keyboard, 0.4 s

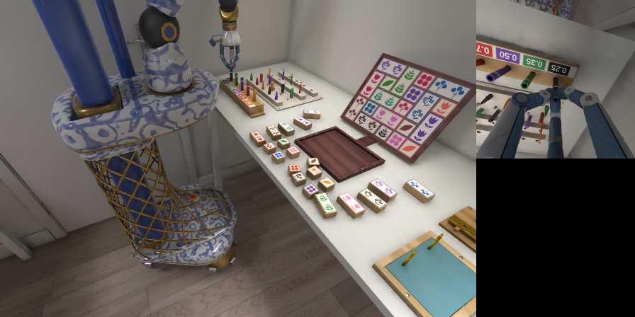R -38 401 1093, 0 100 1, -19 -1 98, 2, tips 0 -8 145, 8 4 145, -9 4 145. Base. Camera 1312, -1 65 76, 100 2 0

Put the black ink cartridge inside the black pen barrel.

> r1 z5 thumb 0 -8 2 index 9 4 4 middle -10 5 3
